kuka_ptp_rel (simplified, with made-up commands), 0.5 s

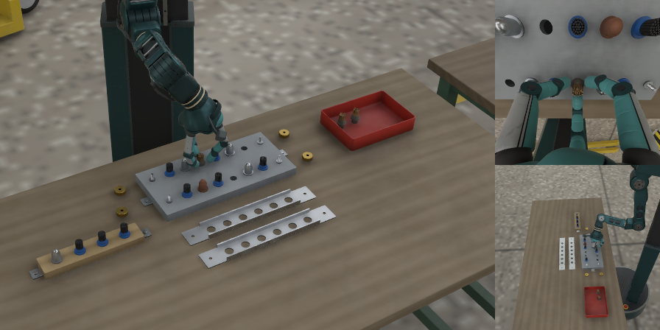R joints -14 -16 117 38 -87 110, 278 120 41, 0 0 -100, -5 -100 0, 27, tips 0 -22 152, 19 11 152, -19 11 152. Torso joints 813. Base. Camera 1784 60 1229, -77 9 -63, 8 100 4

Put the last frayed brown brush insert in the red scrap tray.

GRIP(13.6)
SET_thumb({thumb_x 0.0, thumb_y 7.8, thumb_z 0.0})
SET_index({index_x -5.4, index_y -3.0, index_z 0.1})
SET_middle({middle_x 5.5, middle_y -3.2, middle_z 0.1})
